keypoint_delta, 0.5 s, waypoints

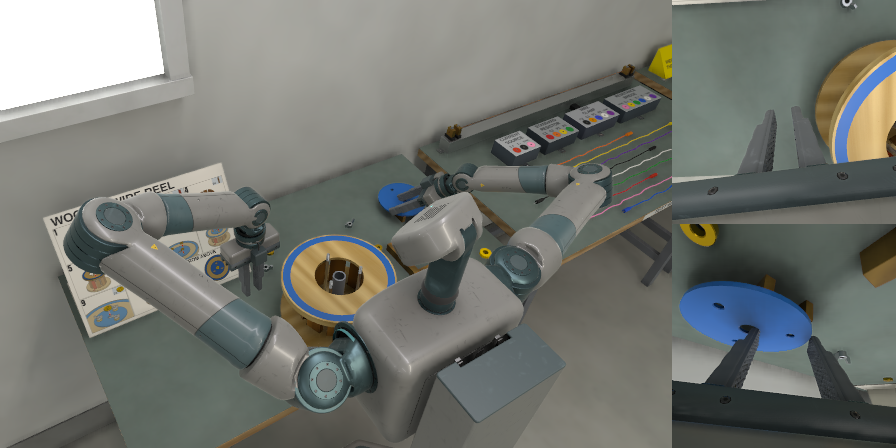R 294 1221 1370, -64 71 30, -42 0 -91, 65. L -117 1091 895, 0 100 0, 78 0 63, 22. Base. Camera 2115, 5 69 72, 100 -8 0

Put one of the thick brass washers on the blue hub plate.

R465409457469515435540521439 L566489592503500494496500503 B500500500
